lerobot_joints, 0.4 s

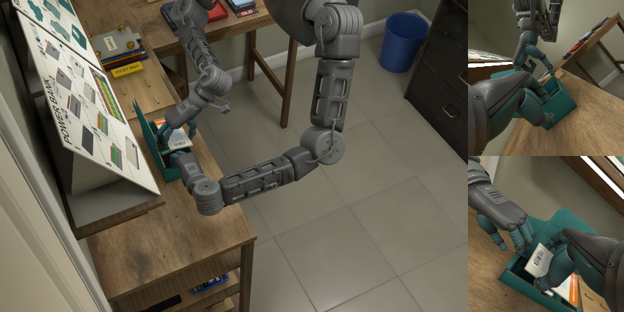R joints 53 -5 -79 85 5 -91 77, 500 175 908, 17 -1 -98, 98 3 17, 67, tips 15 6 124, 24 89 125, 6 88 126, -10 43 56. L joints 21 35 -12 75 105 -88 -97, 516 256 863, 12 -51 -85, 9 86 -50, 29, tips 15 -25 124, 20 -69 126, 4 -69 125, -13 -69 121. Torso joints 358. Base. Camera 773 1122 2110, -26 -54 -80, -90 43 0
{"right_j1.pos": 53.4, "right_j2.pos": -5.4, "right_j3.pos": -79.1, "right_j4.pos": 85.0, "right_j5.pos": 5.3, "right_j6.pos": -91.2, "right_j7.pos": 77.3, "right_grip.pos": 70, "right_thumb_x.pos": 15.4, "right_thumb_y.pos": 6.4, "right_thumb_z.pos": 124.2, "right_index_x.pos": 23.9, "right_index_y.pos": 88.9, "right_index_z.pos": 125.3, "right_middle_x.pos": 6.2, "right_middle_y.pos": 88.3, "right_middle_z.pos": 125.5, "right_ring_x.pos": -9.9, "right_ring_y.pos": 42.8, "right_ring_z.pos": 55.7, "left_j1.pos": 20.8, "left_j2.pos": 35.3, "left_j3.pos": -12.0, "left_j4.pos": 75.1, "left_j5.pos": 104.9, "left_j6.pos": -87.6, "left_j7.pos": -96.6, "left_grip.pos": 30, "left_thumb_x.pos": 14.8, "left_thumb_y.pos": -25.3, "left_thumb_z.pos": 124.4, "left_index_x.pos": 20.5, "left_index_y.pos": -69.1, "left_index_z.pos": 125.8, "left_middle_x.pos": 3.9, "left_middle_y.pos": -69.2, "left_middle_z.pos": 125.3, "left_ring_x.pos": -12.9, "left_ring_y.pos": -69.0, "left_ring_z.pos": 121.1, "t1.pos": 358.5, "forward.pos": 0.0, "left.pos": 0.0, "turn_left.pos": 0.0}

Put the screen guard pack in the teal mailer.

{"right_j1.pos": 53.2, "right_j2.pos": -3.9, "right_j3.pos": -79.4, "right_j4.pos": 85.9, "right_j5.pos": 5.5, "right_j6.pos": -88.9, "right_j7.pos": 78.7, "right_grip.pos": 55, "right_thumb_x.pos": 15.1, "right_thumb_y.pos": 16.2, "right_thumb_z.pos": 123.8, "right_index_x.pos": 23.6, "right_index_y.pos": 83.5, "right_index_z.pos": 126.0, "right_middle_x.pos": 6.0, "right_middle_y.pos": 83.2, "right_middle_z.pos": 125.1, "right_ring_x.pos": -9.9, "right_ring_y.pos": 42.0, "right_ring_z.pos": 56.2, "left_j1.pos": 20.4, "left_j2.pos": 35.2, "left_j3.pos": -12.3, "left_j4.pos": 75.0, "left_j5.pos": 104.1, "left_j6.pos": -87.2, "left_j7.pos": -96.7, "left_grip.pos": 13, "left_thumb_x.pos": 14.9, "left_thumb_y.pos": -25.0, "left_thumb_z.pos": 123.9, "left_index_x.pos": 20.5, "left_index_y.pos": -64.2, "left_index_z.pos": 124.8, "left_middle_x.pos": 3.9, "left_middle_y.pos": -62.7, "left_middle_z.pos": 125.0, "left_ring_x.pos": -12.9, "left_ring_y.pos": -69.0, "left_ring_z.pos": 121.0, "t1.pos": 358.7, "forward.pos": 0.1, "left.pos": -0.3, "turn_left.pos": 0.0}
